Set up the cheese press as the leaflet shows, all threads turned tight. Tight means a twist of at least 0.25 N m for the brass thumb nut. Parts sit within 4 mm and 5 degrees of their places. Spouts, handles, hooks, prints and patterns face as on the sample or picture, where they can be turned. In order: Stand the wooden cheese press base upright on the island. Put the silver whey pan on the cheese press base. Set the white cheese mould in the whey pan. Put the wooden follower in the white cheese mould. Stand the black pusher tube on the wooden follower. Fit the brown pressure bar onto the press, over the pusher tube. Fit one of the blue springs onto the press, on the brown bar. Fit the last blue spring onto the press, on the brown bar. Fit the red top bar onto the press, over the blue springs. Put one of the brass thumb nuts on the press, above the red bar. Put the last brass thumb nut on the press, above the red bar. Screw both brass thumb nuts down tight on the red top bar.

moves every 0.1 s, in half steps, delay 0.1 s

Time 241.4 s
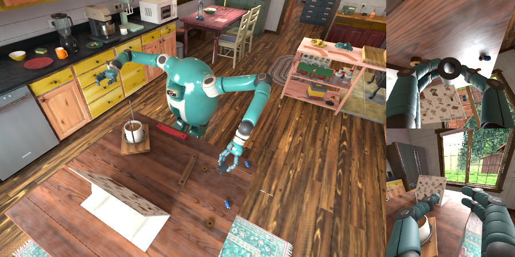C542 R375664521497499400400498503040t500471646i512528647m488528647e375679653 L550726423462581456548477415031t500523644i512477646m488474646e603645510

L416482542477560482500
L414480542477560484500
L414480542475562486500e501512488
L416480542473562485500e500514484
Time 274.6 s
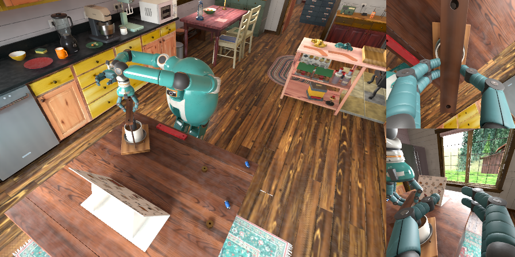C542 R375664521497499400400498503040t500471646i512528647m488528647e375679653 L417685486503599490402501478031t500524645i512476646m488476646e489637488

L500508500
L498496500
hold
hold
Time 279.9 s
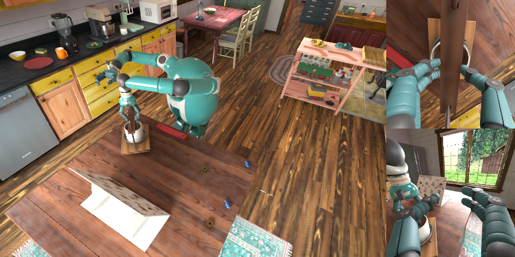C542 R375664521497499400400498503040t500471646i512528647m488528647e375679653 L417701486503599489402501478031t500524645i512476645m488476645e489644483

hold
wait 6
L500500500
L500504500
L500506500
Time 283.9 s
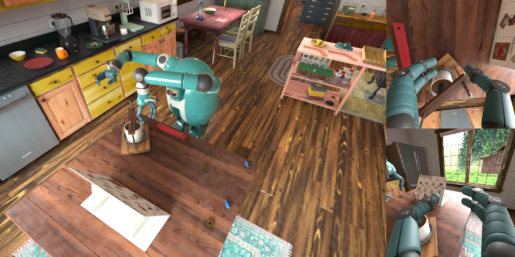C542 R375664521497499400400498503040t500471646i512528647m488528647e375679653 L449683463506598481453486413050t500534645i512467647m488467646e520632475

L584520439490444508500
L584522439489444510500
L582526439491444510500e571510496
L580526439491444510500
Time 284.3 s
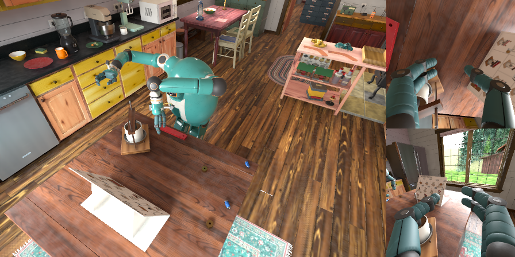C542 R375664521497499400400498503040t500471646i512528647m488528647e375679653 L467687450508597477495478403050t500534645i512467647m488467646e537635472

L582528439489444510500
L582528441489446512500
L582532441489444512500
L580534440489444512500
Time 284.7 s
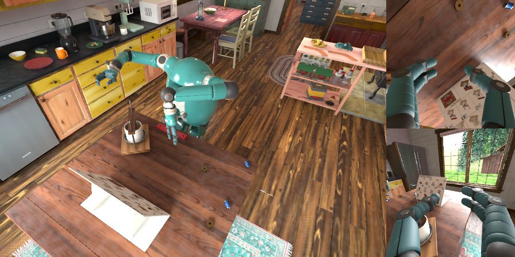C542 R375664521497499400400498503040t500471646i512528647m488528647e375679653 L485693436510596474537472411050t500534645i512467647m488467646e552638472

L580534440489446512500
L580534440489446514500
L580534440486446515500e543516510
L579534442487446513500e542514514
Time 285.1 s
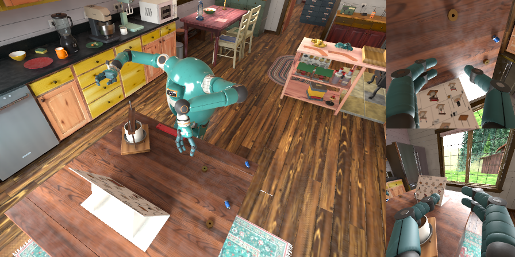C542 R375664521497499400400498503040t500471646i512528647m488528647e375679653 L503700423512595471572471437050t500534645i512467647m488467646e563644473

L579532442488446516500e537516511
L580534440488448516500e533518510
L582534441486448515500e527516508
L580532440486446517500
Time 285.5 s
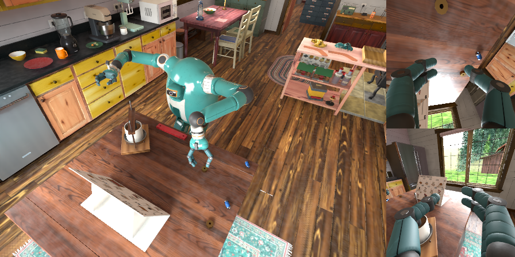C542 R375664521497499400400498503040t500471646i512528647m488528647e375679653 L521708410514593467594477475050t500534645i512467647m488467646e571647475

L582534441485446519500
L580534440486448517500
L574532445486452517500
L562530453488456516500
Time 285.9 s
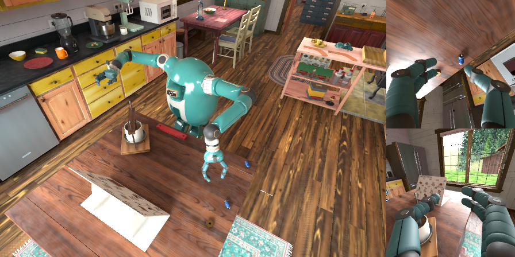C542 R375664521497499400400498503040t500471646i512528647m488528647e375679653 L539715397516592463598489516050t500534645i512467647m488467646e575650476

L545526467491468510500
L525526481495482505500
L510520492497494503500
hold
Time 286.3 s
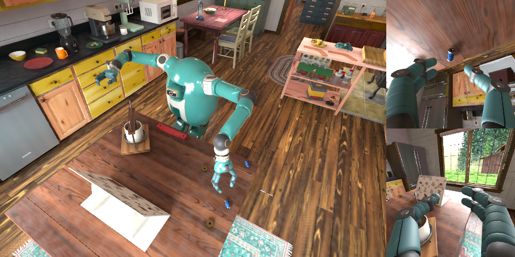C542 R375664521497499400400498503040t500471646i512528647m488528647e375679653 L549722389518591461592499540050t500534645i512467647m488467646e575653475

hold
hold
hold
L503510495500502500500t500496500i500505500m500504500
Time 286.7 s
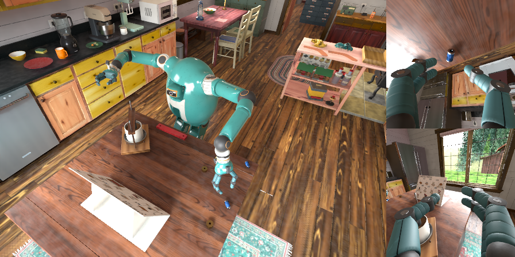C542 R375664521497499400400498503040t500471646i512528647m488528647e375679653 L549723389517591461591500540050t500534645i512467647m488467646e575653475

L508520485500506500500
L511532478500510500500t500495500i500505500m500505500
L513540472500514500500t500495500i500504500m500505500
L515544473498512500500t500497500m500502500
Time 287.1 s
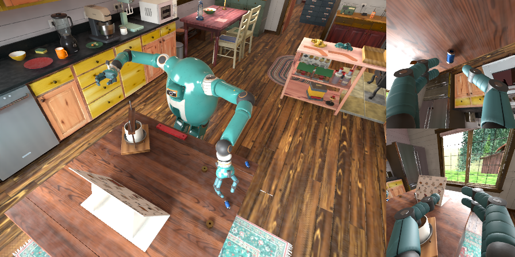C542 R375664521497499400400498503040t500471646i512528647m488528647e375679653 L551728385515591460594500535042t500530645i512472647m488471646e574654474

L512542474498506500500t500488497i500511497m500509498
L507538479500502500500t500497499i500503499m500502499
L504534484t500490497i500508498m500508498
L505526489t500505501i500496501m500497501
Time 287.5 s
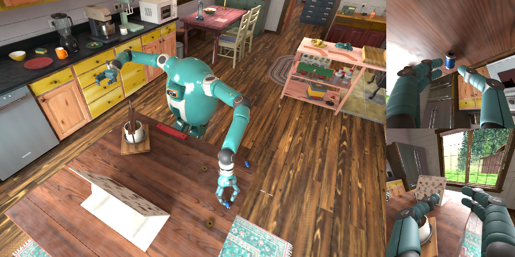C542 R375664521497499400400498503040t500471646i512528647m488528647e375679653 L553737380513591460595500531028t500523644i512478645m488477645e569658471

L504518491t500505502
L501510494
Lm500498501
hold
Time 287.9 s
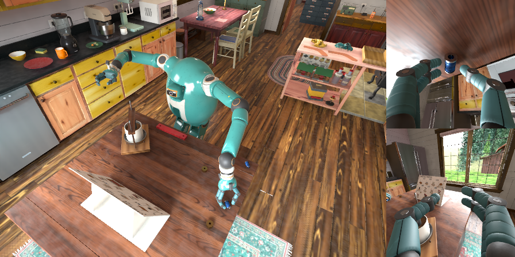C542 R375664521497499400400498503040t500471646i512528647m488528647e375679653 L554740378513591460595500531034t500526645i512475646m488474646e567661469

hold
hold
L502500500
L501500502
L501500502
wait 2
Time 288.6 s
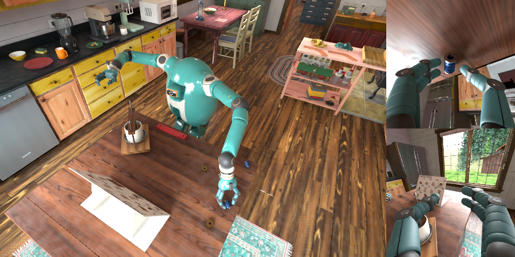C542 R375664521497499400400498503040t500471646i512528647m488528647e375679653 L554740379513590459595500531035t500527645i512475646m488474647e567661469

L498500501t500496500i500503500m500504500
L497502503t500495500i500504500m500505500
Lt500495500m500505500
L500500500t500495500i500504500m500505500
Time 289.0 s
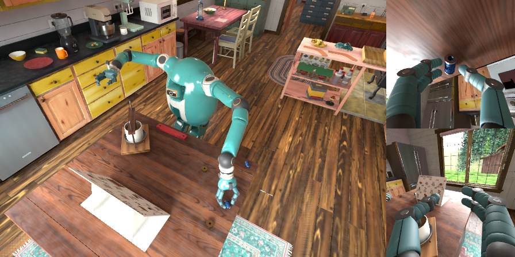C542 R375664521497499400400498503040t500471646i512528647m488528647e375679653 L554741379513591460595500531027t500522645i512478646m488478647e568660470

Lt500495500i500504500m500505500
Lt500495500i500504500m500505500
Lt500495500i500504500m500505500
Lt500495500i500504500m500505500
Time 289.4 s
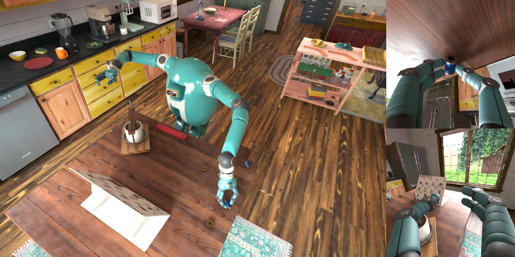C542 R375664521497499400400498503040t500471646i512528647m488528647e375679653 L554741379513590459595500531018t500517645i512482646m488483647e568660470

Lt500495500i500504500m500505500
L500498500t500501500i500499500m500505500
L500486500500502500500t500493497i500505498m500505498
L497470503500506498500t500480490i500515494m500514493
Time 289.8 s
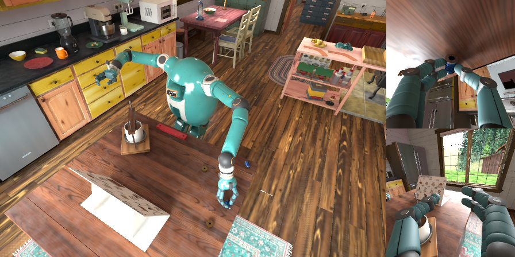C542 R375664521497499400400498503040t500471646i512528647m488528647e375679653 L553740379513591460595500531014t500516646i512483647m488487647e568660470

L488454509501518496500t500480490i500515494m500514493
L476444517501532494500t500486493i500512496e522470520
L464450524502546492500t500506506i500497504m500498504
L473472518501534494500i500497504
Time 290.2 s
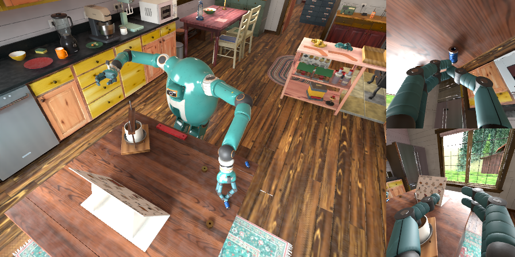C542 R375664521497499400400498503040t500471646i512528647m488528647e375679653 L549730382508590458599497513000t500501640i512494643m488495643e571656472

Lt500504505i500499503m500499503
Lt500500502i500503501m500503501
L500500500500500500500t500503500i500500501m500498500
Lt500512500i500491500m500489500
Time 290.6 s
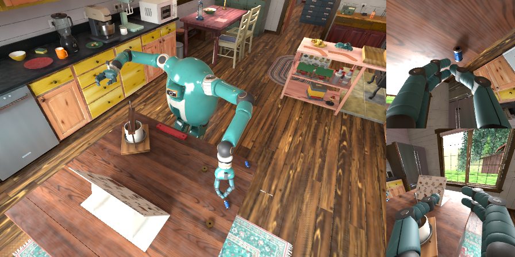C542 R375664521497499400400498503040t500471646i512528647m488528647e375679653 L547728383506591458600495503000t500506646i512493647m488494647e573654474

Lt500520500i500481500m500480500
Lt500517500
hold
hold
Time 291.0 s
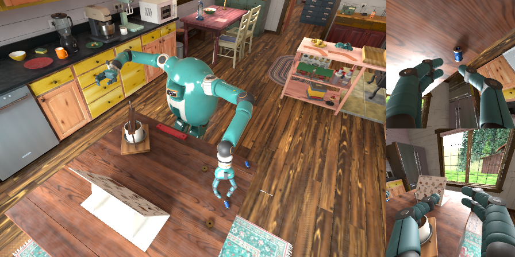C542 R375664521497499400400498503040t500471646i512528647m488528647e375679653 L547727384506590458600495502031t500525646i512477647m488477647e574654474

hold
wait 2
L504504499500494502500
L511506498499488504500
L517516498499480506500
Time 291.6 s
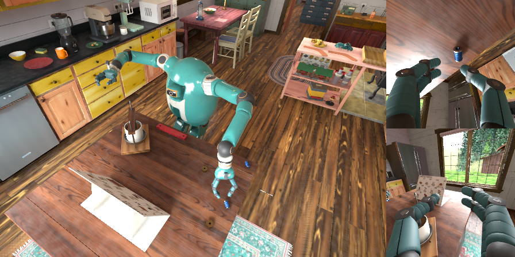C542 R375664521497499400400498503040t500471646i512528647m488528647e375679653 L547728383506590458600495504036t500527646i512474647m488474647e574654474

L523526497499474506500
L520534494499478506500
L513536489499486504500
L508536485501492502500
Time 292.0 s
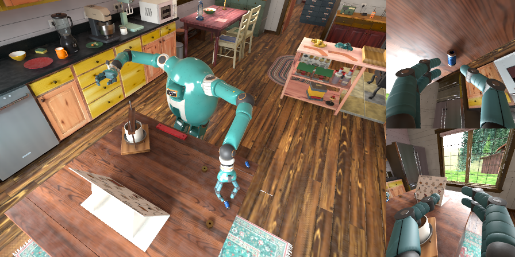C542 R375664521497499400400498503040t500471646i512528647m488528647e375679653 L552733383509590458598500520036t500527646i512474647m488474647e573656473

L504532484
L503526488
R500500500 L502520490
L501512494
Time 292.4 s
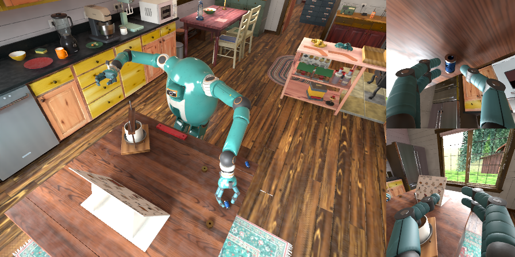C542 R375664521497499400400498503040t500471646i512528647m488528647e375679653 L553740380510591459597501524036t500527646i512474647m488474647e569660470

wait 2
L500504500
L500506500
hold
L500506500500500498500
hold
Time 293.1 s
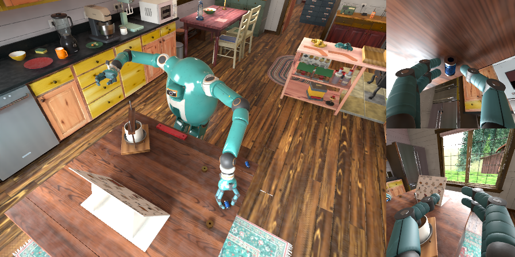C542 R375664521497499400400498503040t500471646i512528647m488528647e375679653 L553742379509591459597501524035t500527646i512474646m488474647e568661470

hold
L502502500t500495500i500503501m500505500
Li500504501m500506500
Lt500495500m500506500
L502502500t500495500i500506500m500506500
